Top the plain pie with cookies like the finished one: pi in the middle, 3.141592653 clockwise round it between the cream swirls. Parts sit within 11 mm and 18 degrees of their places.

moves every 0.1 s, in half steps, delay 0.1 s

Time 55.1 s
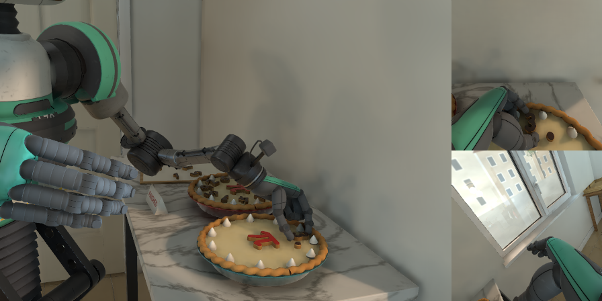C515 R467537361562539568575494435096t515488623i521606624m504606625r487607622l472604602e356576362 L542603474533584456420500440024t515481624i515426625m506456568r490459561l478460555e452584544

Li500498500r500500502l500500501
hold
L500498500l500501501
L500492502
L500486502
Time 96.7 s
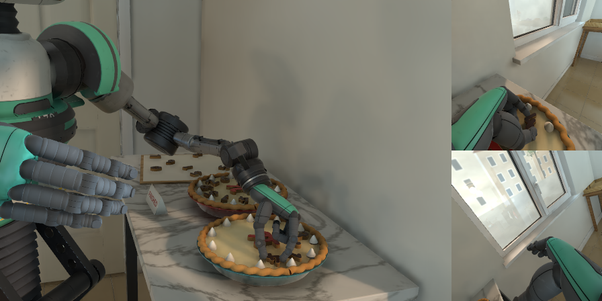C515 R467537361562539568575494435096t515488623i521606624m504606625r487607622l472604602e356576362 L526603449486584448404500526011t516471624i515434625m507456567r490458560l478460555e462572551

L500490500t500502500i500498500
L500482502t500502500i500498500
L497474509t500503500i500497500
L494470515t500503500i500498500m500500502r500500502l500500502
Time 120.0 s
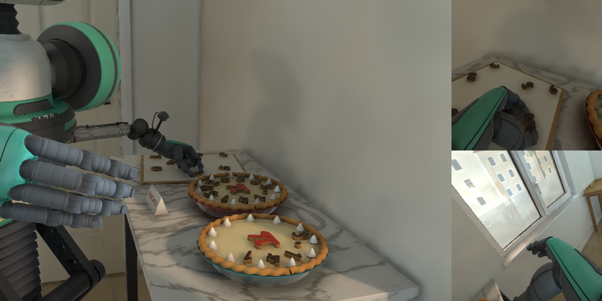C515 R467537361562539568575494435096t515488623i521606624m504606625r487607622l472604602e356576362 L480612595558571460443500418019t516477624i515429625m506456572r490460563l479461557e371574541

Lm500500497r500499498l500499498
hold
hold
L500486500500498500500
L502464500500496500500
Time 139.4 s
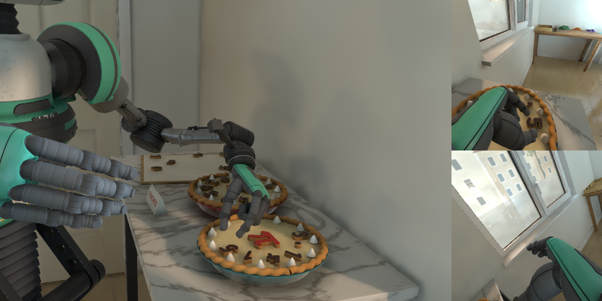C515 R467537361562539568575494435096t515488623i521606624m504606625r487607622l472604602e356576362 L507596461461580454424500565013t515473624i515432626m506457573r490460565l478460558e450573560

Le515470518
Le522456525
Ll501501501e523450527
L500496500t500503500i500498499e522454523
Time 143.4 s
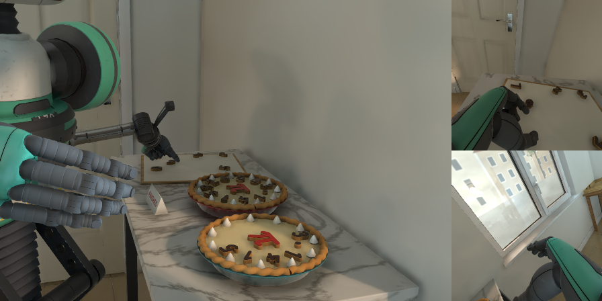C515 R467537361562539568575494435096t515488623i521606624m504606625r487607622l472604602e356576362 L460604608556573540559500419020t515478624i515428625m506457574r490460566l479461560e370577533

L488510549497468505500
L494506523
hold
hold
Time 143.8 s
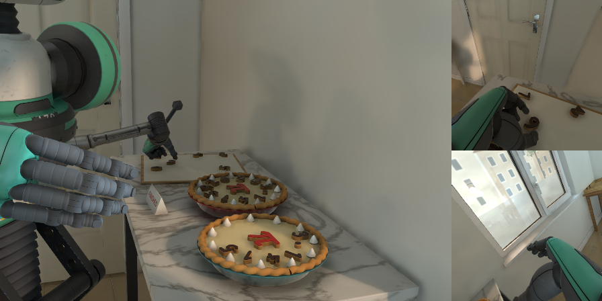C515 R467537361562539568575494435096t515488623i521606624m504606625r487607622l472604602e356576362 L456606620543575550576500435020t515478624i515428625m506457574r490460566l479461560e379581540

hold
L502500500
L503502504500498500500
L503504508500498502500
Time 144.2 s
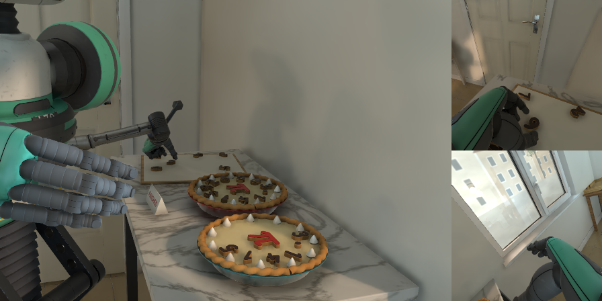C515 R467537361562539568575494435096t515488623i521606624m504606625r487607622l472604602e356576362 L456606620543575550576500436020t515478624i515428625m506457574r490460566l479461560e380581540

L504504510
L504504510
L504504510
L503506508
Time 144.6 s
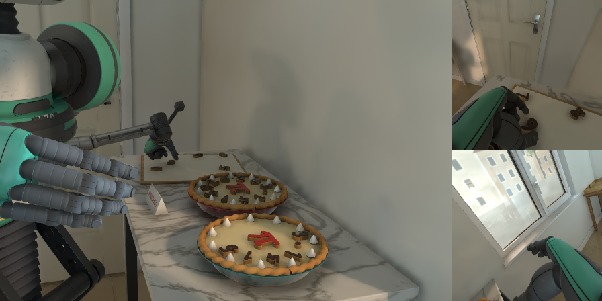C515 R467537361562539568575494435096t515488623i521606624m504606625r487607622l472604602e356576362 L457607622541576551577500436020t515478624i515428625m506457574r490460566l479461560e381582541

L503508508
L501508506500498500500
L501508504
L500510502
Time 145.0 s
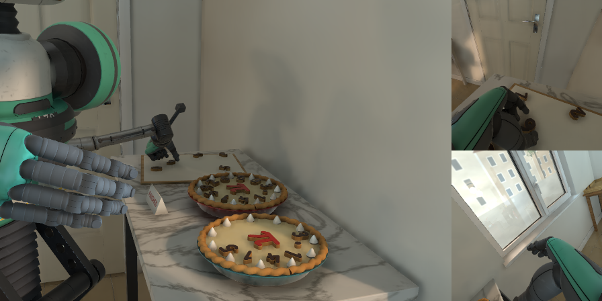C515 R467537361562539568575494435096t515488623i521606624m504606625r487607622l472604602e356576362 L457609623541576551578500437020t515478624i515428625m506457574r490460566l479461560e382582542

L500508502
L500506500
L500504500
L500506500
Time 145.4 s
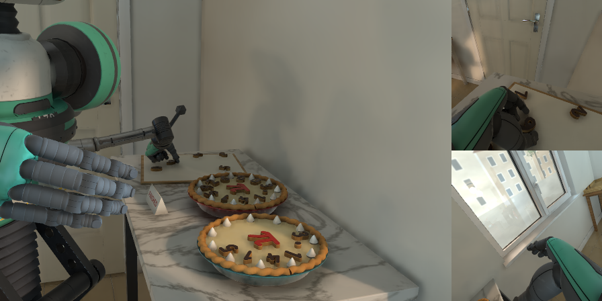C515 R467537361562539568575494435096t515488623i521606624m504606625r487607622l472604602e356576362 L458610624541576551578500437020t515478624i515428625m506457574r490460566l479461560e383583542

L500506500
L500506500e496496503
L500504500
L500504500
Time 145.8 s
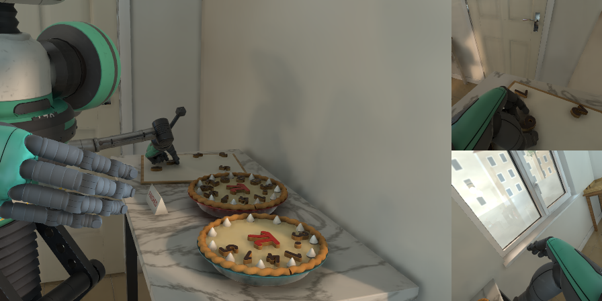C515 R467537361562539568575494435096t515488623i521606624m504606625r487607622l472604602e356576362 L458612624541576551578500437020t515478624i515428625m506457574r490460566l479461560e383583542

L500506500
L500500500
hold
Lt498500500
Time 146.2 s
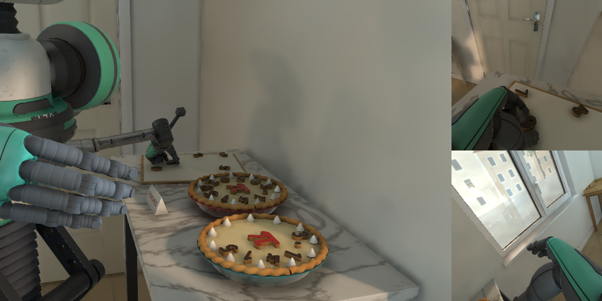C515 R467537361562539568575494434096t515488623i521606624m504606625r487607622l472604602e356576362 L458612624541576551578500437020t516478624i515428625m506457574r490460566l479461560e382582542

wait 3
Lt499496500i500502500
Lt500495500i500503500
Li500503500
Lt500495500i500503500
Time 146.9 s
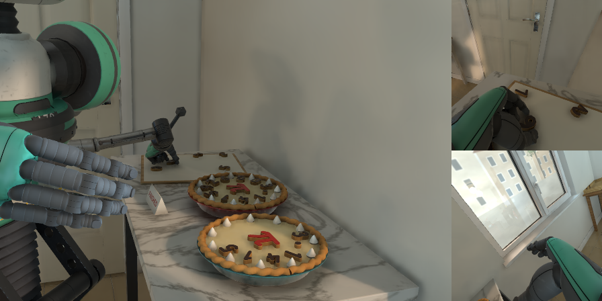C515 R467537361562539568575494435096t515488623i521606624m504606625r487607622l472604602e356576362 L458612624541576551578500437016t516474624i515430625m506457574r490460566l479461560e383582542

Lt499496500i499503500
Lt499496500i500503500
Lt499496500i500504500
Lt499496500i500504500
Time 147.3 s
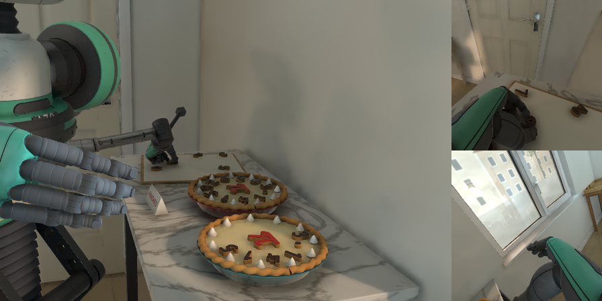C515 R467537361562539568575494435096t515488623i521606624m504606625r487607622l472604602e356576362 L458612624541576551578500437011t516471625i515433625m506457574r490460566l479461560e383582542

Lt499497499i500503499l500500499
Lt500493497i501507498m500500497r500499498l500500498
Lt500495498i501505499r500500497l501500497
Li501504500m500500497
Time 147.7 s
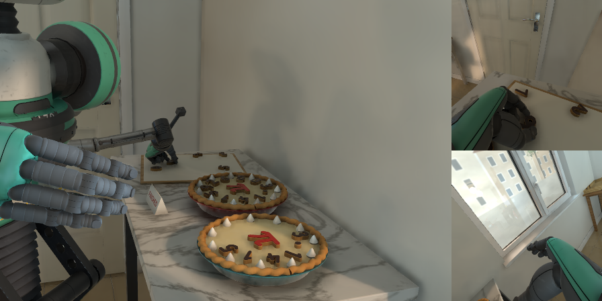C515 R467537361562539568575494435096t515488623i521606624m504606625r487607622l472604602e356576362 L458612624541576551578500437009t516470624i515434625m506456573r490460565l479461558e383582542

Lm500500497r500500497l501499498
Li500504499m500500497l500499498
Lr500499498
L500498500
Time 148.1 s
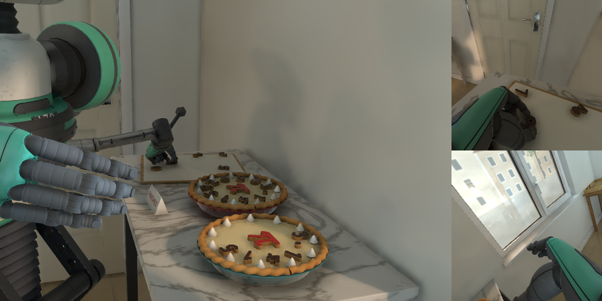C515 R467537361562539568575494435096t515488623i521606624m504606625r487607622l472604602e356576362 L458612624541576551578500437010t516470624i515434626m506456569r490460562l479460556e382582542

L500484498500502500500
L501464494500506498500
L506436479502520498500
L511418456505538495500e443462487
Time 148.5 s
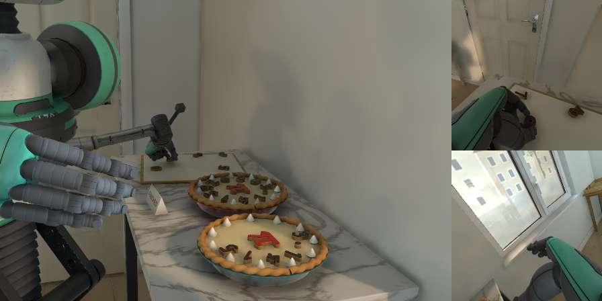C515 R467537361562539568575494435096t515488623i521606624m504606625r487607622l472604602e356576362 L458607623543575550576500435009t516470624i515434625m506456568r490460561l479460555e382582542

L520420438505554493500e423446479
L527440431505562493500e412420487
L535460431505566493500i501506499r500499499e417398500
L539476432503568493500t501494499m500499499l500499499e425382513
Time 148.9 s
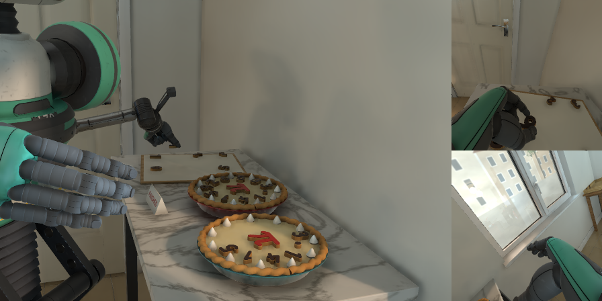C515 R467537361562539568575494435096t515488623i521606624m504606625r487607622l472604602e356576362 L463593610561572533547501412009t516470624i515434625m506456568r490460561l479460555e368572539

L543486432499570494500t501493499i501507498m500499498r500499498l500499498e446402507
L543492430497570494500t501492498i501508498m500500497r500499498e468442491
L545494429497568494500m500500497r500499498l500499498e481478483
L547494431499568494500r500499498e495494493
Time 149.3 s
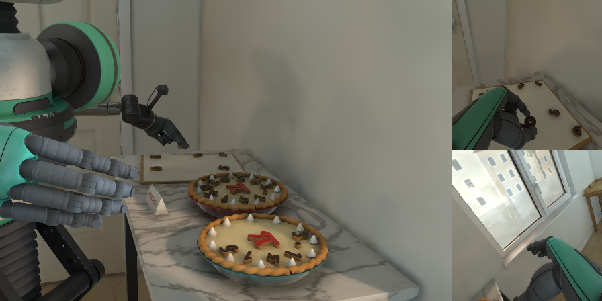C515 R467537361562539568575494434096t515488623i521606624m504606625r487607622l472604602e356576362 L471590594572569501502500400009t516469624i516434625m506456566r490458559l478459553e357554540

L547498433499568494500e501498508
L548498435497570494500e509496527
L548500435497568494500e517496542
L547498433497568494500e527502550
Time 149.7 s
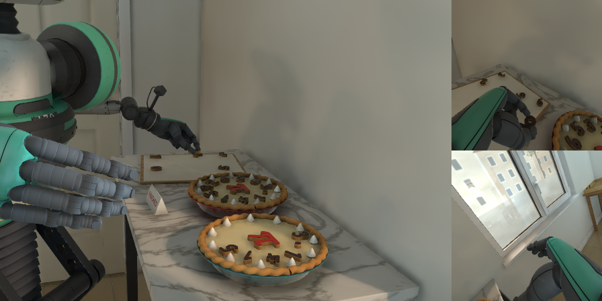C515 R467537361562539568575494435096t515488623i521606624m504606625r487607622l472604602e356576362 L480590579567567468457500410009t516469624i515434625m506456564r490458557l478458552e357553541

L547502429495568497500e540534542
L544500426495570497500e556566531
L543498422495570497500e563566534
L539500420498568498500e568550543
